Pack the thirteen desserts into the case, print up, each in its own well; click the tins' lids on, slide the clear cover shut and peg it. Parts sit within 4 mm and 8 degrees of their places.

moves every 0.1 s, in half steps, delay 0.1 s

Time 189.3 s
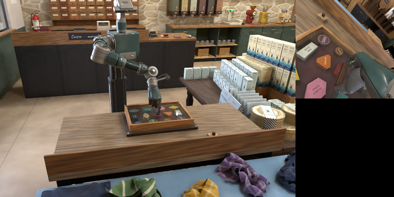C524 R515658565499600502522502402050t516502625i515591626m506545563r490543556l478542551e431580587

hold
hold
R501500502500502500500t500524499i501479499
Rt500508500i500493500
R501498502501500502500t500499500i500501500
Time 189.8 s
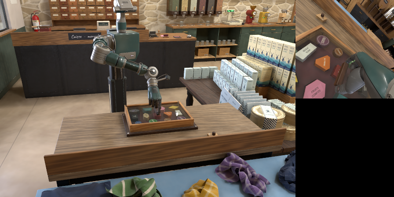C524 R515658564500600501521501402051t515501625i515590626m506545563r490543556l478542551e431580587

Ri500501500
Rt500499500i500502500
Rt500499500i500502500
Rt500496500i500505500m500500502r500499501l500499501
R499500503t500495500i500506500m500499506r500499502l501498504
Rt500497500r500498506l500499503
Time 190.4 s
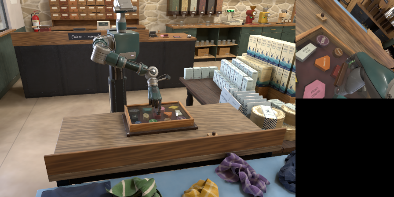C524 R515658564499600501522502402057t515497624i515594626m506545563r490543556l478542551e431580587

Ri500502500m500500506r500499504l501498505
Ri500501500m500500506r500497504l500499503
Rm500500505r500498504l500500503
Rl500500502
hold
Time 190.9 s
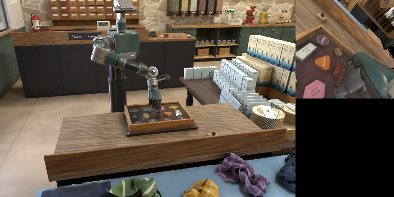C524 R515658564499600502522502402062t515494624i515600626m506544573r490539562l478540557e431580587

R502496503m500500501r500501501l500500501
R502482503r500501501l500500501
R502468503r500501501
R499460503r500501501
R501462502
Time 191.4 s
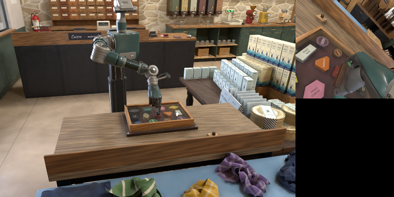C524 R515655564499600502522502402062t515494624i515600626m506544574r490540565l478540559e431579587

R501474502r500500501l501499501
hold
hold
hold
B501502500
B503508500
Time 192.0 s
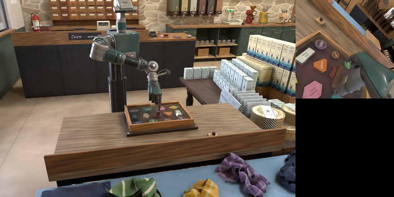C524 R515650564499600502522502402062t515494624i515600626m506544574r490540566l479539560e430576587

B507516500
B511525500
B515533500
B518541499
B521547499
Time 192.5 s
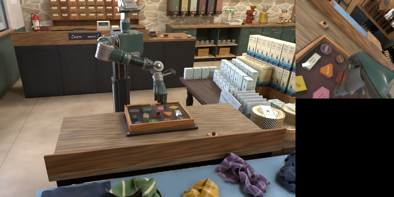C524 R525650565499600502522502402062t515494624i515600626m506544574r490540566l479539560e441576588

B523553499
B525557499
B527561499
B528564499
B529566499
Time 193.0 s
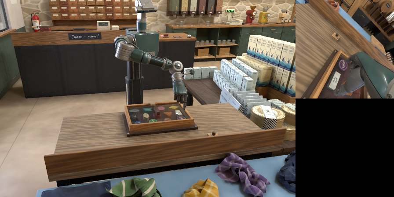C524 R555650566499600502521502402062t515494624i515600626m506544574r490540566l479539560e471576590

B529566499
B529565499
B528563499
B527560499
B525556499
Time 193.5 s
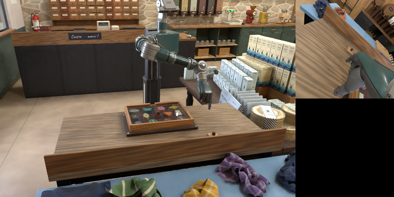C524 R592650568499600502521502402062t515494624i515600626m506544574r490540566l479539560e507576592

B523552499
B520546500
B517539500
B514531500
B511523499
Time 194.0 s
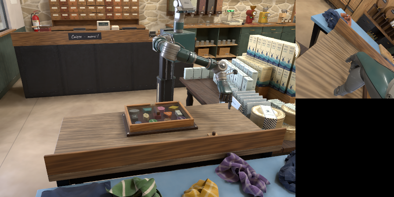C524 R621650570499600502521502402062t515494624i515600626m506544574r490540566l479539560e535576594

B507515499
hold
hold
hold
hold
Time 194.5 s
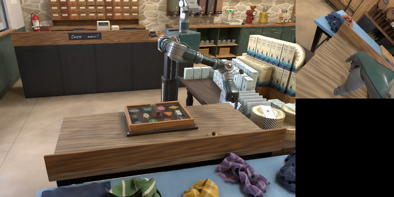C524 R628650570499600502521502402062t515494624i515600626m506544574r490540566l479539560e543576594

hold
hold
hold
hold
hold
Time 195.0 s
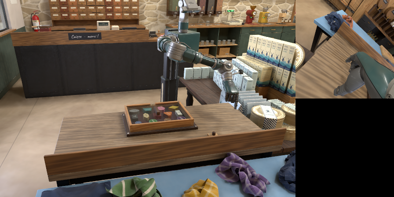C524 R628650570499600502521502402062t515494624i515600626m506544574r490540566l479539560e543576594

R490500487500498500500t500505500i501496500
R476502468497496499500t500511500i501490500
R458504441497494499500t500512500i500489500
R445504423497494499500t500511500i500490500
R438504411497492499500t499511500i499489500e445502498
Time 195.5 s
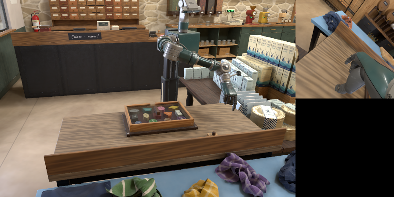C524 R622651561499600500524501403046t515505624i515589626m506544574r490540566l479539560e538577593

R437504410496492498500t500512500i500490500e451500499
R437504410496492498500t500511500i500490500
R435504411495492499500t500509500i500489500
R435506411495490499500t500507500i500494500
R437506410496490498500t500502500i500495500
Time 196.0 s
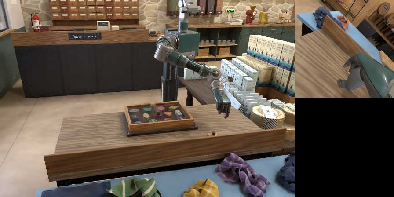C524 R605652536501600497531497405023t515520625i515573626m506544574r490540566l479539560e525579593

R438508411496492498500t500499500e484514500
R442510418496492498500t500504499i500492499m500500499r500500499l500500499
R457514439t500502500i500499500m499500500r499500500l500501500
R471518464497498499500m499500500l500501500
R489512486497498499500i500503500m500500501l500500501
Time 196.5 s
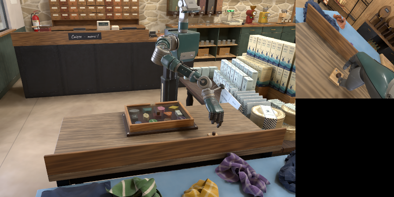C524 R591655515503600495537495407016t515524624i515568626m506544574r490540566l479539559e520583593

R496504498
Rr501500500l500499500
hold
hold
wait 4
R501516506498500501500
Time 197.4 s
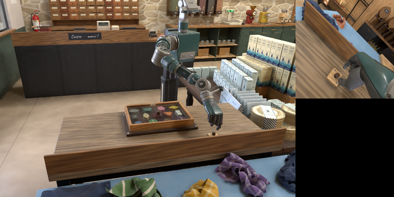C524 R590657514503600494538494408018t515524625i515570625m506544575r490540566l478539560e521585593

R502534508t500504500i500497500
R502546508t500506500i500495500
R502540503
R502526503498500501500t500505500i500495500
Rt500505500i500495500
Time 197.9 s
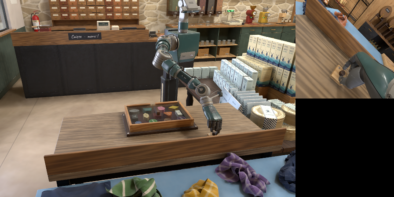C524 R590666514502600494538494408010t515529625i516566626m506544575r490540566l478539560e522589594

Ri500495500
Rt500505500i500494500
Rt500503499i500497499
Rt501509497i502491497m500500498r500500498l501501498
Rt501515494i502485494m500500497r500500497
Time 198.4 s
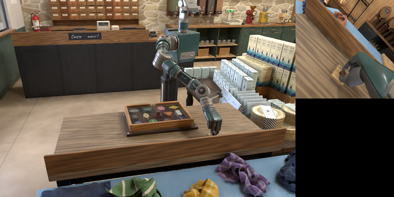C524 R590666514502600493538493408005t515532625i515561626m506544575r490540566l478539560e523590594

Rt502518494i503483494l501501497
R500494504m500500497r500500497
R500480504m500500497r500500497l500500498
R499458505m500500497l500500498e493478497
R489432513m500500497r500500497l500500498e477458500
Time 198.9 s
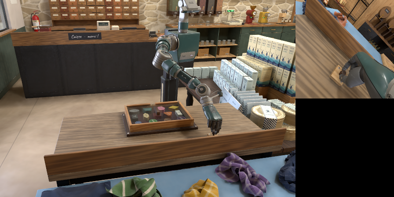C524 R590664514502600493538493408003t515534624i516560625m506544570r491540562l479540556e522589594

R479418527
R454432548m500500497r499500497l500501498
R433464568
R422484577m500500497r500501498l500501498
R423496581e402490539
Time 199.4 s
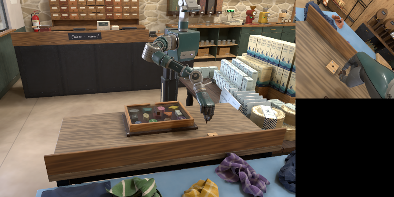C524 R579649525502600493538492408003t515534624i516560625m506544566r490540558l478541553e506579596

R423500581m500500497r500501499l500501498e406494545
R421500582503500501500e407502551
R420498580m500501498r499501499e408500560
R421502582
R421500582
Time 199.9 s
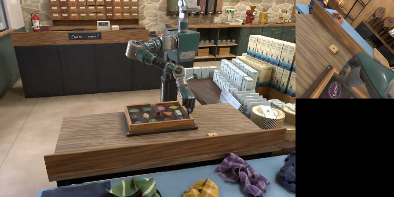C524 R558649545502600493537493408003t515534624i516560625m507545563r490541557l478542551e480578609

R420498580r500502499
R420500580
R421502582
R423500581502500499500
R422500579
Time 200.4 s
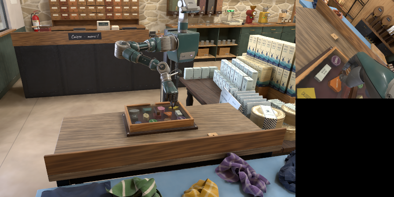C524 R537649566502600493537493408003t515534624i516560625m507545562r490543556l478542551e459582631

R422500579
R423500581e458520632
R423500578e470518634
R429502572e481506628
R443506557503500501500e489494599
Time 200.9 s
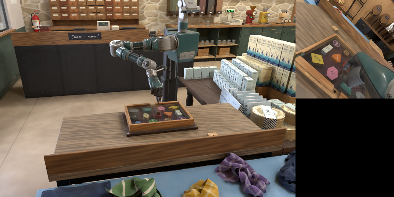C524 R516649586503600493537493408003t515534624i516560625m507545562r490543556l478542551e446587664

R463508540e498496564
R483506519e500494531
Re499494510
hold
hold
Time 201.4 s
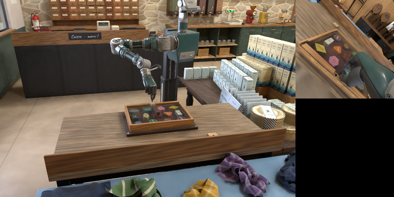C524 R509650593503600494537494407003t515534624i516560625m507545562r490543556l478542551e445586680

hold
hold
R503500498
hold
hold
R503500501
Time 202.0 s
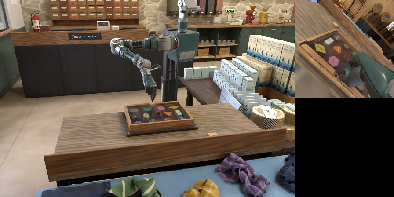C524 R509650593503600494537494407003t515534624i516560625m507545562r490543556l478542551e445586679

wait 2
R505506501499500503500
R505514501
R508518502499498505500
R505516501
R504514502499500503500
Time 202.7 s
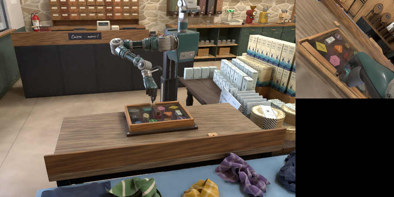C524 R510653593500600494538494408003t515534624i516560625m507545562r490543556l478542551e445587677

R501512502
hold
R503502501
hold
hold
R503504501
